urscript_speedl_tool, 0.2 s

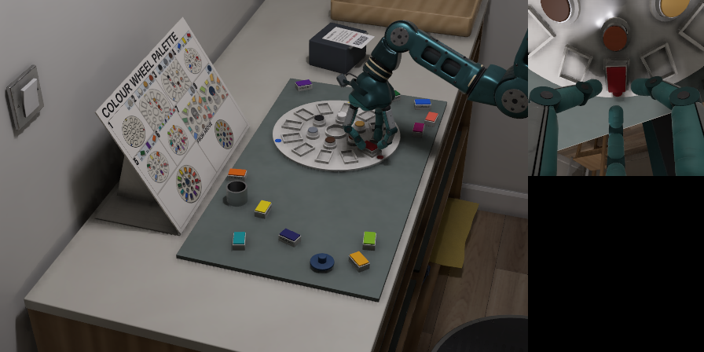R 214 1069 1607, 8 99 -10, 98 -7 17, 34, tips 0 -27 152, 25 14 152, -17 10 150. Base. Camera 1121, -1 58 81, 100 3 0

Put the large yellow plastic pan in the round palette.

speedl(in_tool([0.012, 0.009, -0.154, 0.00, 0.15, -0.16]), a=5)
rq_move(188)
set_thumb([0.000, 0.000, 0.000])
set_index([-0.006, -0.006, 0.003])
set_middle([-0.007, 0.002, 0.002])
set_base([0.000, 0.000, 0.00])
